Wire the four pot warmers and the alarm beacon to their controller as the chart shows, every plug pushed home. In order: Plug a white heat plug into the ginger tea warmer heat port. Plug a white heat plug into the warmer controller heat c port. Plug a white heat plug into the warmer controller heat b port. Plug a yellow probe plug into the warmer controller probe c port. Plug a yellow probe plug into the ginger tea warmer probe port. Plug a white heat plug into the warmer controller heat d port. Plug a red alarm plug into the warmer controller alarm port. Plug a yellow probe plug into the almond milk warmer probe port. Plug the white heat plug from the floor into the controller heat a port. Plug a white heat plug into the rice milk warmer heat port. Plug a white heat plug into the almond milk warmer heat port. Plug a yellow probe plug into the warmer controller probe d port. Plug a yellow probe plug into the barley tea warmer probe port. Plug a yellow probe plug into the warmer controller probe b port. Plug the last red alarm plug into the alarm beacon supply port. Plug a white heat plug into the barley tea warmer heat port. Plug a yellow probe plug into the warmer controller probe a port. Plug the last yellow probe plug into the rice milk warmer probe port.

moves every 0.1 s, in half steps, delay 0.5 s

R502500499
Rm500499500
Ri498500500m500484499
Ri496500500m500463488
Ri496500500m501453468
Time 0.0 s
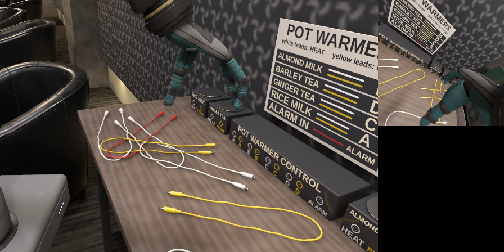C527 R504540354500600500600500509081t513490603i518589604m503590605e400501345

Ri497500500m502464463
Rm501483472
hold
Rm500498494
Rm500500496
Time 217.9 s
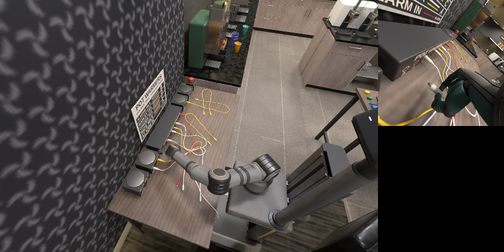C550 R487747400490599503531500595001t515528591i516547592m506538552e537672319

hold
hold
hold
R502498499
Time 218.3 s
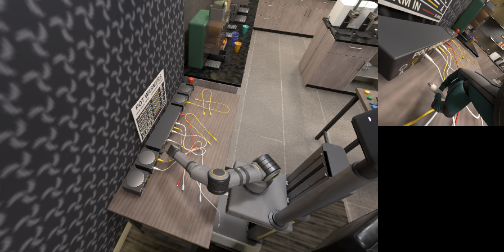C550 R488748400490599503531500595001t515528591i515547592m506538552e537672319

hold
hold
R500500500
hold
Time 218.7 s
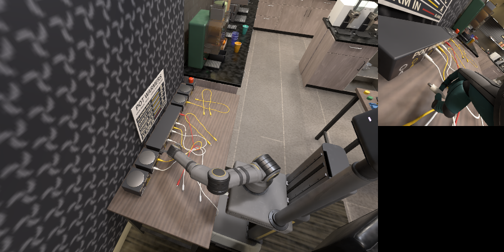C550 R488748400490599503531500595001t515528591i515547592m506538552e537672319

hold
hold
hold
hold
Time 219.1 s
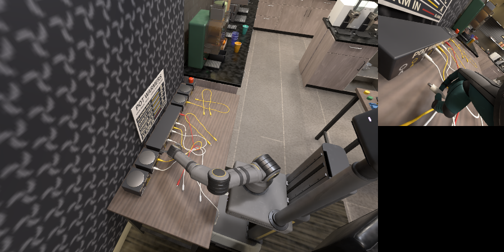C550 R488748400490599503531500595001t515528591i515547592m506538552e537672319

hold
hold
hold
hold
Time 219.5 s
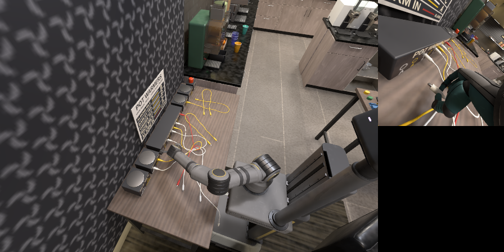C550 R488748400490599503531500595001t515528591i515547592m506538552e537672319

hold
hold
hold
hold
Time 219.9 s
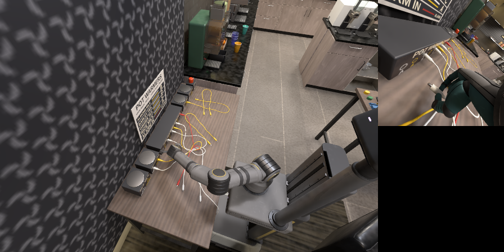C550 R488748400490599503531500595001t515528591i515547592m506538552e537672319

hold
hold
hold
hold
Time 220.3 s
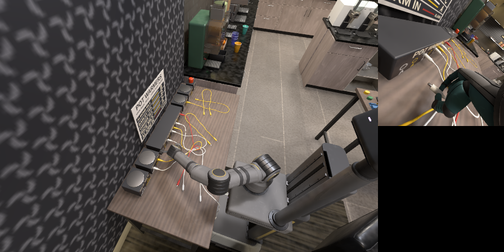C550 R488748400490599503531500595001t515528591i515547592m506538552e537672319

hold
hold
hold
hold
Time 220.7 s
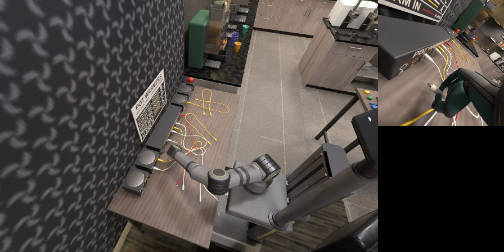C550 R488748400490599503531500595001t515528591i515547592m506538552e537672319

hold
hold
hold
hold
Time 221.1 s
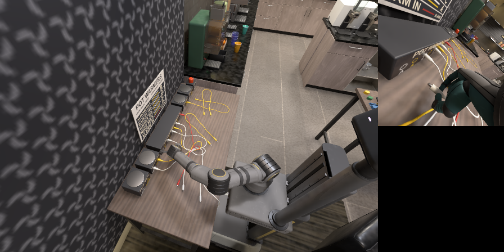C550 R488748400490599503531500595001t515528591i515547592m506538552e537672319

hold
hold
hold
hold
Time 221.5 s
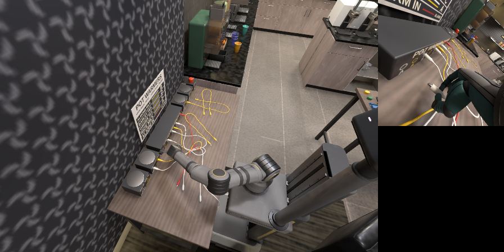C550 R488748400490599503531500595001t515528591i515547592m506538552e537672319

hold
hold
hold
hold
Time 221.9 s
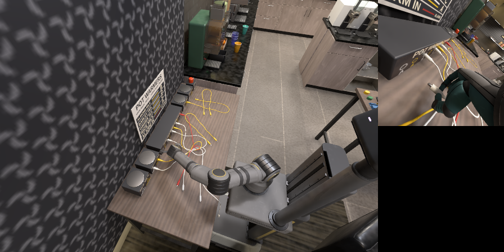C550 R488748400490599503531500595001t515528591i515547592m506538552e537672319

hold
hold
hold
hold
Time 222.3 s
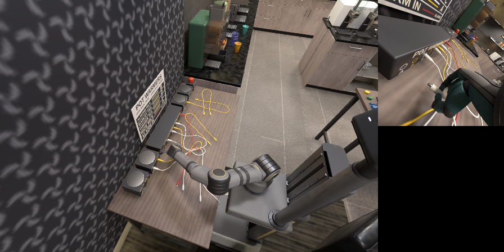C550 R488748400490599503531500595001t515528591i515547592m506538552e537672319

hold
hold
hold
hold
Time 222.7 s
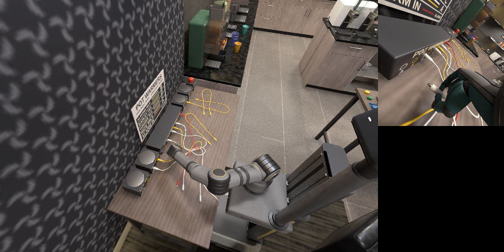C550 R488748400490599503531500595001t515528591i515547592m506538552e537672319

hold
hold
hold
Rt502516491
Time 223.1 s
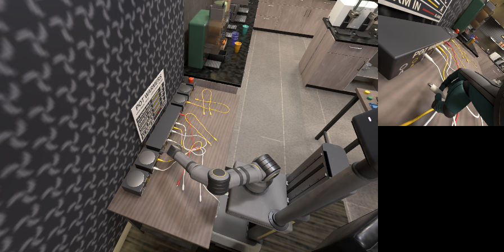C550 R488748400490599503531500595001t515528591i515547592m506538552e537672319

hold
hold
hold
hold
